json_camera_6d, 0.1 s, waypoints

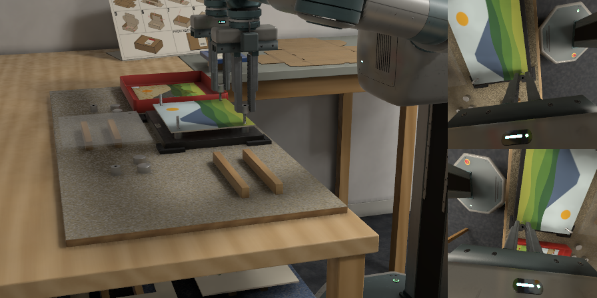R -8 -153 1638, 2 95 31, -97 10 -24, 17. L 44 -91 1451, 2 95 31, 97 -9 24, 17. Base. Camera 452, -1 -95 -31
{"right": {"position": [-0.008, -0.153, 1.638], "rotation": [0.261, 0.292, -0.920, -0.965, 0.095, -0.243], "gripper": 0.017}, "left": {"position": [0.044, -0.091, 1.451], "rotation": [-0.259, -0.295, 0.920, 0.966, -0.095, 0.241], "gripper": 0.017}, "base": [0.000, 0.000, 0.000]}

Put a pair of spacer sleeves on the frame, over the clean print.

{"right": {"position": [-0.008, -0.130, 1.646], "rotation": [0.264, 0.293, -0.919, -0.964, 0.096, -0.246], "gripper": 0.013}, "left": {"position": [0.045, -0.070, 1.458], "rotation": [-0.261, -0.289, 0.921, 0.965, -0.094, 0.244], "gripper": 0.013}, "base": [0.000, -0.001, 0.000]}
